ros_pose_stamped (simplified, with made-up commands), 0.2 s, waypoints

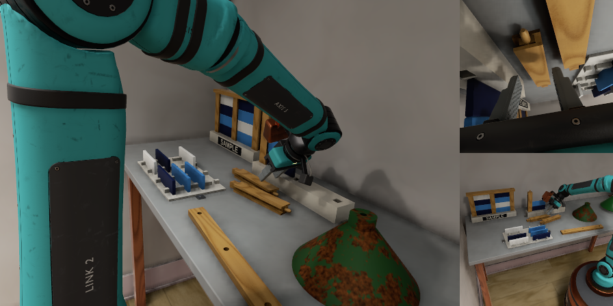R 653 67 58, 23 63 -74, -94 34 0, 43. Base. Camera -67 -318 371, 77 57 -30, 60 -80 5
pose: {position: {x: 0.6533, y: 0.0673, z: 0.0584}, orientation: {x: -0.537, y: 0.765, z: 0.205, w: 0.292}}
gripper: {position: 0.0426}
base: {forward: 0.0000, left: 0.0000, turn_left: 0.000}

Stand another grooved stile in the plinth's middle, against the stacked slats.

pose: {position: {x: 0.6537, y: 0.0689, z: 0.0560}, orientation: {x: -0.535, y: 0.765, z: 0.207, w: 0.293}}
base: {forward: 0.0000, left: 0.0001, turn_left: 0.000}
